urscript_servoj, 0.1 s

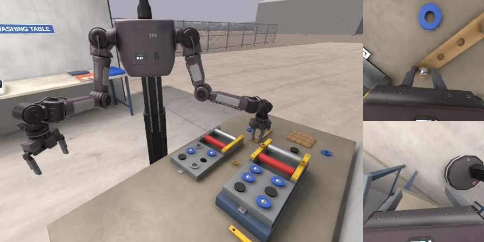R joints 14 8 17 91 13 -107 82, 490 -392 166, 0 0 -100, -93 38 0, 110. L joints 9 12 62 70 21 -84 85, 265 630 28, 0 0 -100, 19 98 0, 40. Torso joints 915. Base. Camera 1063 45 619, -87 12 -48, 14 99 0
servoj([0.2393, 0.1413, 0.2937, 1.5903, 0.2246, -1.8664, 1.4226]) # right
rq_move(0) # right
servoj([0.1571, 0.2121, 1.0885, 1.2205, 0.3738, -1.4731, 1.4758]) # left
rq_move(162) # left
set_torso([0.915])
set_base([0.000, 0.000, 0.0000])

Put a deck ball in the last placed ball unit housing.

servoj([0.1562, 0.2131, 1.0895, 1.2199, 0.3735, -1.4737, 1.4749]) # left
rq_move(225) # left
set_base([0.000, 0.000, -0.0002])
